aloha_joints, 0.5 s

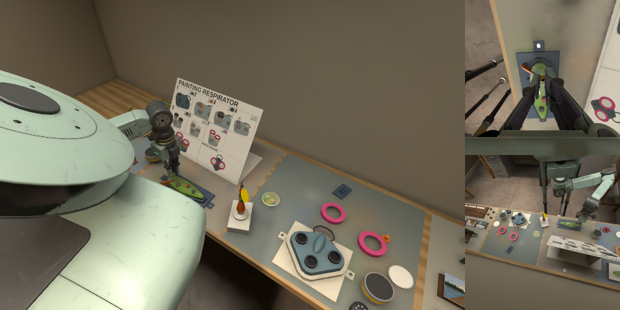R joints -93 102 69 129 67 98 -115, 533 149 909, 0 0 -100, 97 -26 0, 8. Torso joints 583. Base. Camera 33 -290 1568, 68 27 -68, 38 -93 1
[-1.628, 1.784, 1.201, 2.254, 1.173, 1.711, -2.002, 0.07, 0.583, 0.000, 0.000, 0.000]

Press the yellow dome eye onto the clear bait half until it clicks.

[-1.633, 1.777, 1.210, 2.264, 1.185, 1.703, -2.004, 0.05, 0.583, 0.000, 0.000, 0.000]
